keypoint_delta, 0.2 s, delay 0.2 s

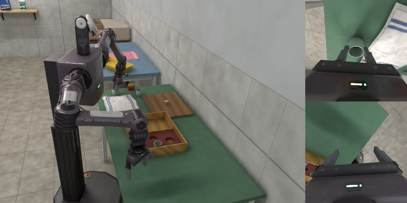R -34 867 903, 0 100 0, -58 0 -82, 110. L -285 985 1996, -22 97 -14, 54 0 -84, 48. Base. Camera 1027, 2 48 88, 100 -5 0

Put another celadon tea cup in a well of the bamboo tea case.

R500500500 L507449487494499509504499491 B500500500
